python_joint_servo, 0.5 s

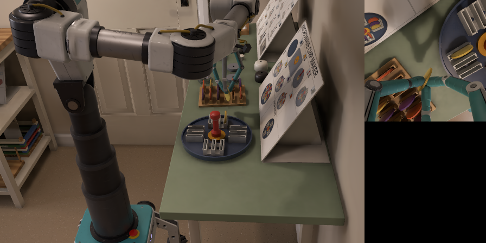R joints 82 12 -89 85 -98 88 49, 475 97 957, 0 0 -100, -91 -41 0, 2, tips 0 -7 200, 5 5 199, -6 5 199. Torso joints 430. Base. Camera 498 -1119 1680, -12 81 -57, 99 9 -9
arm.servo_j([1.434, 0.214, -1.559, 1.490, -1.714, 1.538, 0.858])
arm.gripper.move(0.002)
arm.move_thumb(0.000, -0.007, 0.200)
arm.move_index(0.005, 0.005, 0.199)
arm.move_middle(-0.006, 0.005, 0.199)
torso.move(0.430)
base.move(0.000, 0.000, 0.000)

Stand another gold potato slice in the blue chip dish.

arm.servo_j([1.469, 0.433, -1.555, 1.613, -1.671, 1.546, 0.327])
arm.gripper.move(0.000)
arm.move_thumb(0.000, 0.001, 0.197)
arm.move_index(0.001, -0.002, 0.197)
arm.move_middle(-0.002, 0.000, 0.196)
